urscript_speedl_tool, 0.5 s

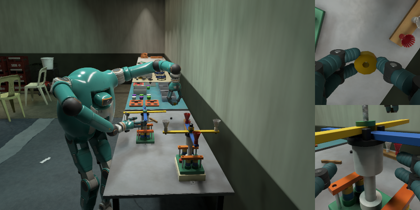R -109 560 1504, 67 0 75, 75 1 -67, 77, tips 0 -49 146, 12 45 147, -12 44 146. L 122 476 1629, 0 100 0, 91 0 41, 19, tips 0 18 145, 12 -17 147, -12 -19 147. Base. Camera 1506, 0 29 96, 100 -1 0

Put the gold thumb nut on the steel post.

speedl(in_tool([-0.001, 0.001, 0.065, 0.00, 0.00, 0.00]), a=5) # right
rq_move(130) # right
set_thumb([0.000, 0.010, 0.000]) # right
set_index([0.000, -0.014, 0.000]) # right
set_middle([0.000, -0.014, 0.000]) # right
speedl(in_tool([-0.011, -0.235, -0.050, 0.00, -0.01, 0.21]), a=5) # left
rq_move(245) # left
set_thumb([0.000, 0.000, 0.000]) # left
set_index([0.000, 0.000, 0.000]) # left
set_middle([0.000, 0.003, -0.002]) # left
set_base([0.000, 0.000, 0.000])
